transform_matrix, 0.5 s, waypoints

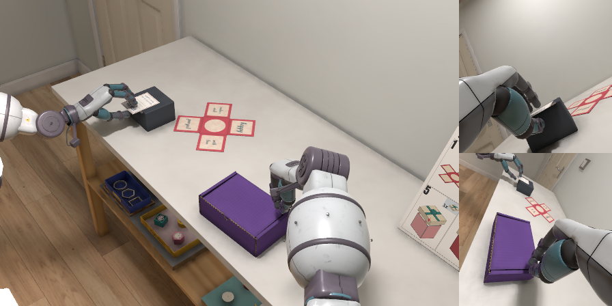R 809 -112 131, 2 5 -100, 38 92 5, 0, tips 21 50 153, 30 65 154, 6 63 154. L 759 541 80, 83 -1 -56, -56 0 -83, 23, tips 21 -35 153, 30 -78 155, 6 -78 155. Base. Camera 156 -718 1034, 48 60 -64, 78 -63 0
right matrix: -0.926 0.377 0.023 0.809 0.378 0.925 0.048 -0.112 -0.003 0.053 -0.999 0.131; gripper: 0.000; thumb: 0.021 0.050 0.153; index: 0.030 0.065 0.154; middle: 0.006 0.063 0.154
left matrix: -0.011 -0.562 0.827 0.759 -1.000 0.001 -0.012 0.541 0.006 -0.827 -0.562 0.080; gripper: 0.023; thumb: 0.021 -0.035 0.153; index: 0.030 -0.078 0.155; middle: 0.006 -0.078 0.155
base: 0.000 0.000 0.000

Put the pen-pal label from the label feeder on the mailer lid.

right matrix: -0.926 0.377 0.022 0.809 0.378 0.925 0.048 -0.111 -0.002 0.053 -0.999 0.131; thumb: 0.021 0.053 0.152; index: 0.030 0.062 0.154
left matrix: -0.010 -0.563 0.827 0.759 -1.000 0.001 -0.012 0.541 0.006 -0.827 -0.563 0.083; gripper: 0.007; thumb: 0.022 -0.042 0.153; index: 0.030 -0.068 0.155; middle: 0.006 -0.068 0.155
